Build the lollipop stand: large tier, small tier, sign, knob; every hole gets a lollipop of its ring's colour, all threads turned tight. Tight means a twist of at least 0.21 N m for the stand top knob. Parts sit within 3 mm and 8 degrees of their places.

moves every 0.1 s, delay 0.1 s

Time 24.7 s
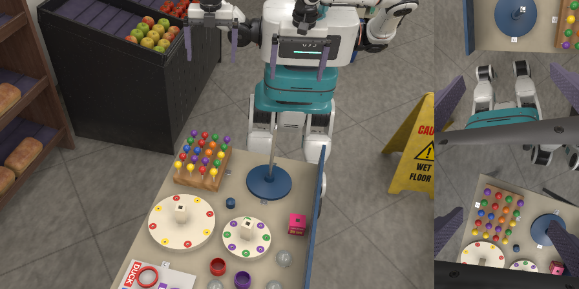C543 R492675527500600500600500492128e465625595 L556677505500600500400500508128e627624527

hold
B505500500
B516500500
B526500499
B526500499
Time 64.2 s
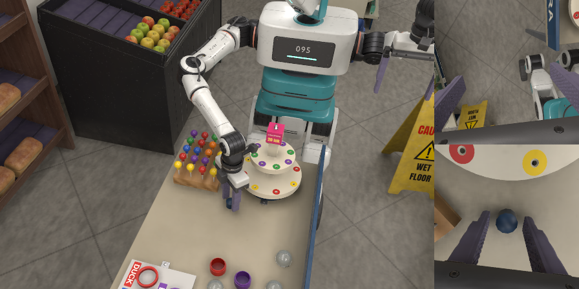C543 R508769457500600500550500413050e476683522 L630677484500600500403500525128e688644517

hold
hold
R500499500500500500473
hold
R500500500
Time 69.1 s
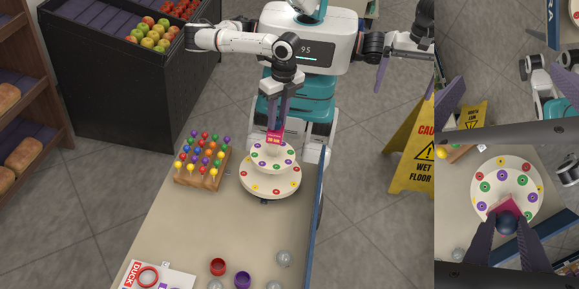C543 R542705482500600499593500537031e482652525 L630677484500600500403500525128e688644517

R500503500501555500500e501490505
R501503500500555499500
R500503500500555500500
R500503500500555499500
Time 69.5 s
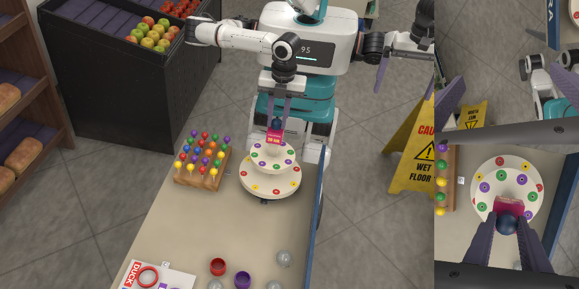C543 R542705482500600500590500456031e483648526 L630677484500600500403500525128e688645517

R500503500500555499500e501488506
R500503500500555500500
R501503500500555500500
R500503500500555500500
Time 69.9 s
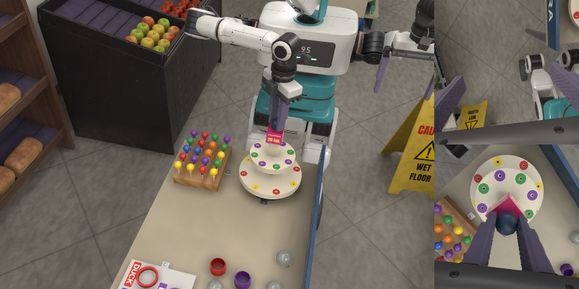C543 R542705482500600500528500404031e484643529 L630677484500600500403500525128e688644517

R500503500500555500500e504487507
R500503500500555500500
R500503500500555500500
R500503500500555500500
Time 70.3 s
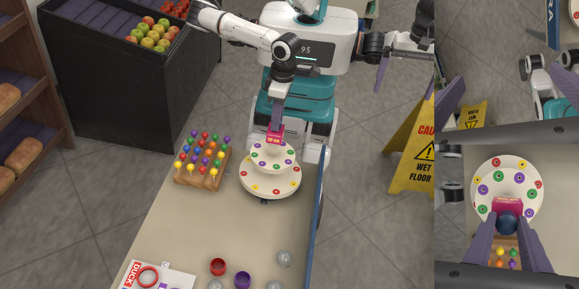C543 R542705482500600500447500415031e486637532 L630677484500600500403500525128e688644517

R500503500500555500500e508486507
R500503500500555500500
R500503500500555500500
R500503500500555500500
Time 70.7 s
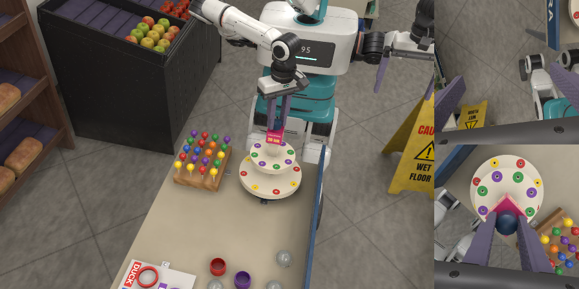C543 R542705482500600500402500483031e489632535 L630677484500600500403500525128e688644517

R500503500500555501500
R500503500500555500500e514485509
R500503500500555500500
R500503500500555501500
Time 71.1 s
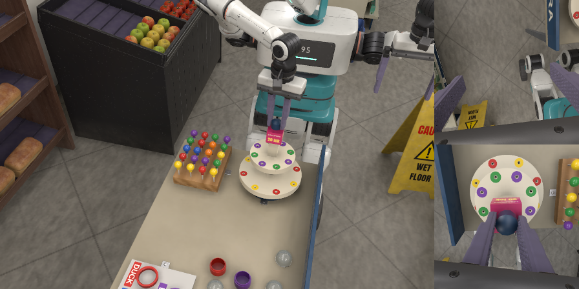C543 R542705482500600500421500561031e495626539 L630677484500600500403500525128e688644517

R500503500500555500500
R500503500500555500500e508494503
R500503500501554500500e502500499
R500503500500545500500
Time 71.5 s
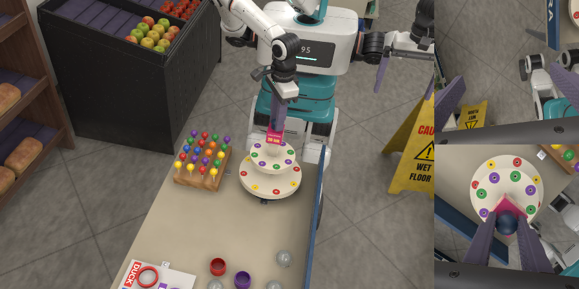C543 R542705482500600500493500600031e498623541 L630677484500600500403500525128e688644517

R500503500500533500510
R500503500501520500508
R500503500500509500500
R500503500500503500500
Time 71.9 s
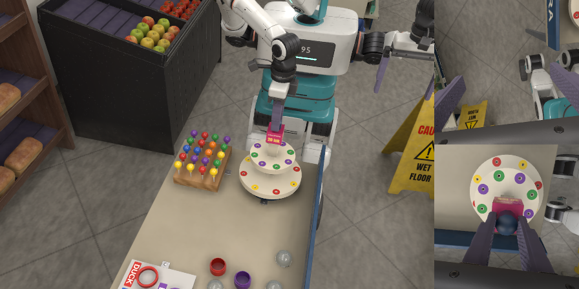C543 R542705482500600500535500594031e501621542 L630677484500600500403500525128e688644517

hold
hold
hold
hold
hold
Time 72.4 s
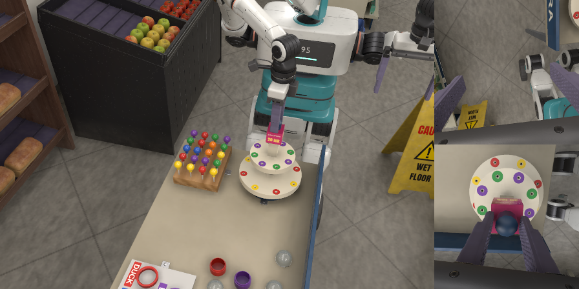C543 R542706482500600500536500593039e501621542 L630677484500600500403500525128e688644517

R500500500500479500500
R500500500500457500500
R500500500500450500500
R500500500500450500500
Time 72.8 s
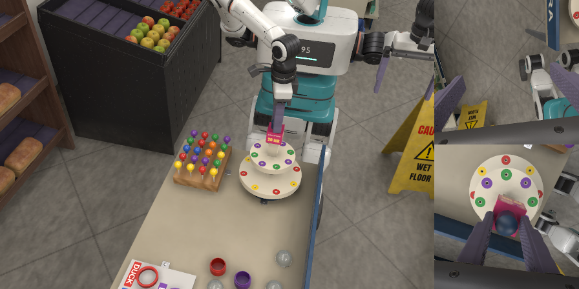C543 R542706482500600500485500599039e496625539 L630677484500600500403500525128e688644517

R500500500500449500500
R500500500500449500500
R500500500500450500500
R500500500500450500500
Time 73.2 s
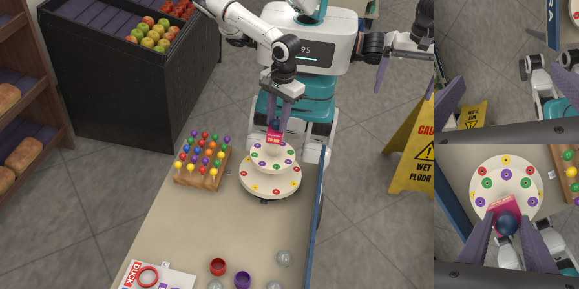C543 R542706482500600500420500560039e490631535 L630677484500600500403500525128e688644517

R500501500500449500500e492511494
R500501500500449500500
R500500500500450500500
R500500500500450500500
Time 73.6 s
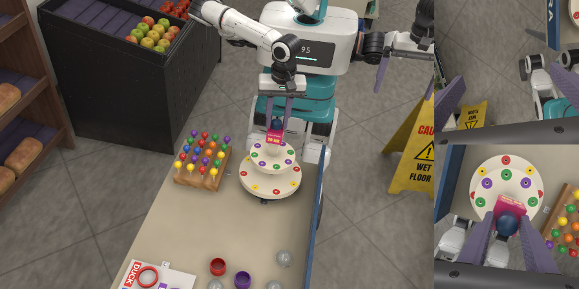C543 R542706482500600500401500486039e487636532 L630677484500600500403500525128e688644517

R500500500500449500500
R500500500500449500500e495510495
R500500500500450500500
R500500500500450500500
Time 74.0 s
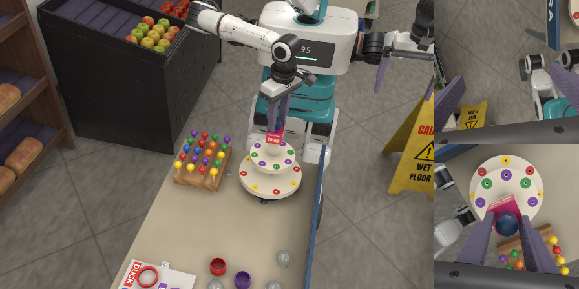C543 R542706482500600500440500420039e485641530 L630677484500600500403500525128e688644517

R500501500500449500500
R500501500500449500500e498509496
R500500500500449500500
R500499500500450500500
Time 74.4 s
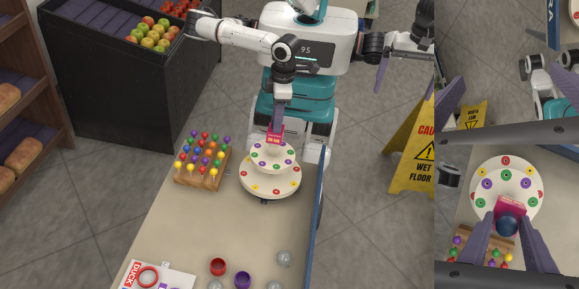C543 R542706482500600499514499401039e483646528 L630677484500600500403500525128e688645517

R500500500501450500500
R500500500500449500500
R500500500500449500500e499508496
R500501500500449501500
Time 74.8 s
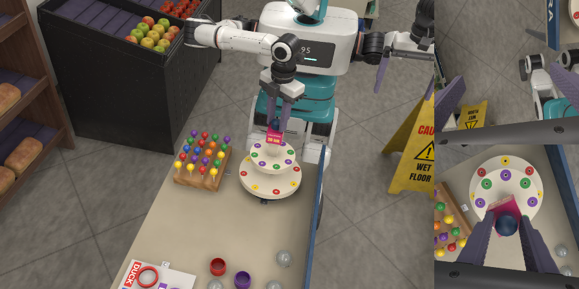C543 R542706482500600500580500440039e482651525 L630677484500600500403500525128e688644517

R501500500500449500500
R500500500500451500500
R499500500500459500500e500504498
R500500501500469500484
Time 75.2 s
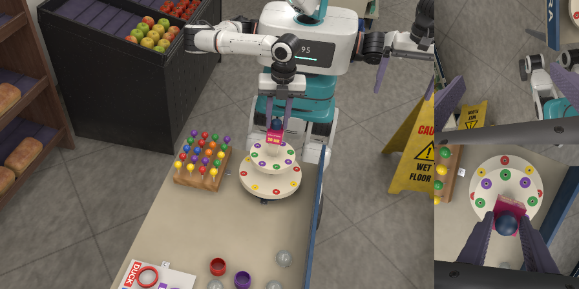C543 R542706482500600500600500507039e482654524 L630677484500600500403500525128e688644517

R501500500500481500500
R500501500500491500500
hold
R500500500
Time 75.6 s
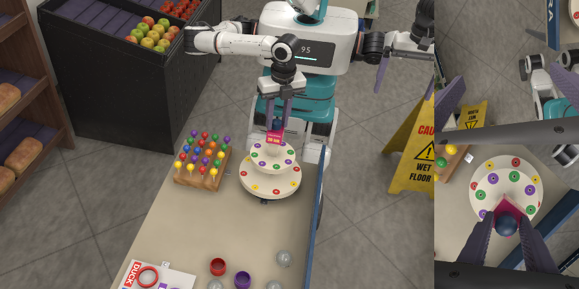C543 R542706482500600500597500526031e482655524 L630677484500600500403500525128e688644517

R501500500500500500500
hold
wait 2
R500500500500522500500
R500500500500544500500
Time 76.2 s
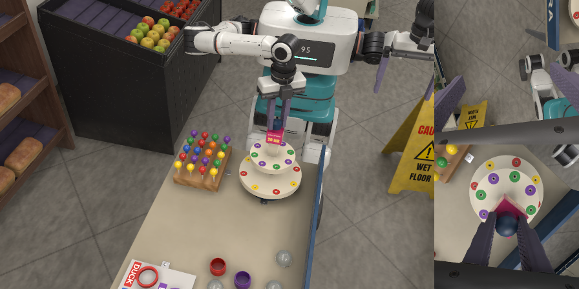C543 R542706482500600500599500512031e482655524 L630677484500600500403500525128e688644517

R500500500500551500500
R500500500500551500500e502489504
R500500500500551500500
R500500500500551500500
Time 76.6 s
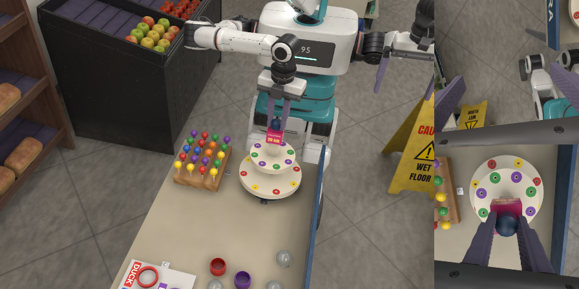C543 R542706482500600500579500439031e482651526 L630677484500600500403500525128e688644517

R500500500500552500500
R500500500500549500500e503488504
R500500500500537500500
R500500500500524500500
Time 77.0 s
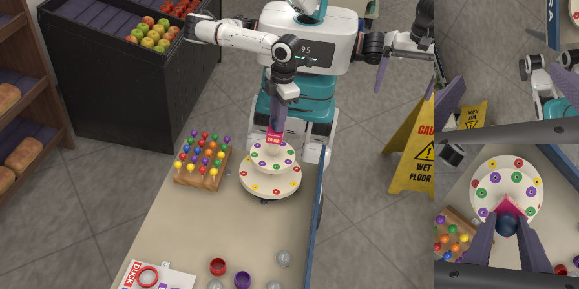C543 R542706482500600500521500402031e483647527 L630677484500600500403500525128e688644517

R500500500500518500500
R500500500500517500500
R500500500500517500500
R500500500500519500500
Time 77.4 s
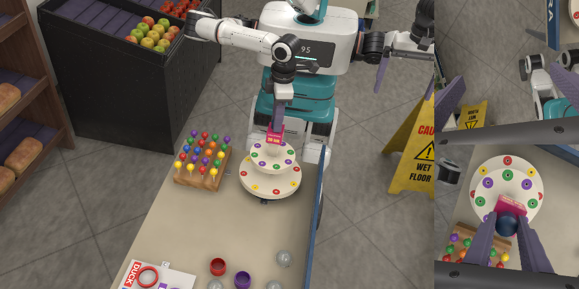C543 R542706482500600500493500400031e483645528 L630677484500600500403500525128e688644517

R500500500500531500500
R500500500500544500500e504489505
R500500500500550500500
R500500500500549500500
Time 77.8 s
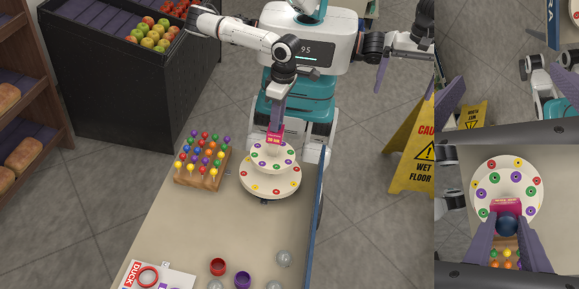C543 R542706482500600500438500422031e485641530 L630677484500600500403500525128e688644517

R500500500500537500500
R500500501500524500500
R500500501500518500500
R500500501500517500500
